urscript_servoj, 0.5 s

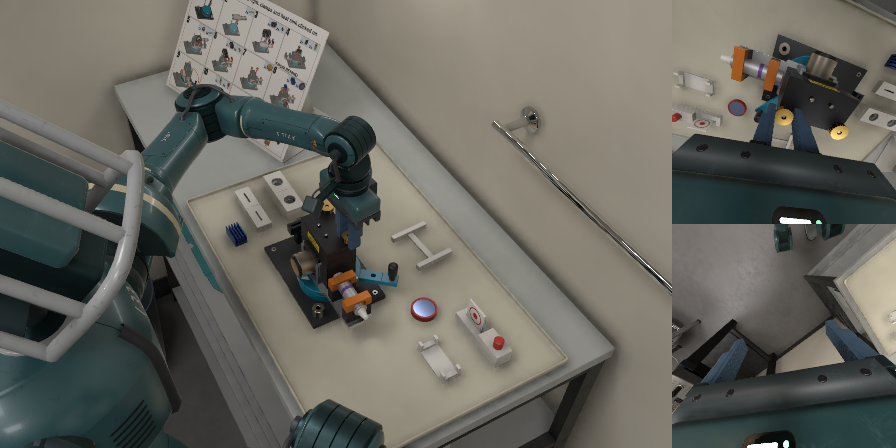R joints 131 48 -104 112 -58 96 -117, 371 -189 1167, 0 0 -100, 0 100 0, 110. L joints 54 78 -43 116 -91 103 -110, 374 380 1015, 0 0 -100, -58 82 0, 23. Torso joints 413. Base. Camera 376 -473 1935, -2 69 -72, 100 3 0
servoj([2.2946, 0.8326, -1.8085, 1.9551, -1.0136, 1.6814, -2.0464]) # right
rq_move(0) # right
servoj([0.9492, 1.3620, -0.7587, 2.0174, -1.5950, 1.8023, -1.9262]) # left
rq_move(201) # left
set_torso([0.413])
set_base([0.000, 0.000, 0.0000])

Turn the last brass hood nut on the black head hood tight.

servoj([0.9399, 1.3631, -0.7488, 2.0182, -1.5989, 1.8048, -2.9289]) # left
rq_move(255) # left
set_base([0.000, 0.000, -0.0003])
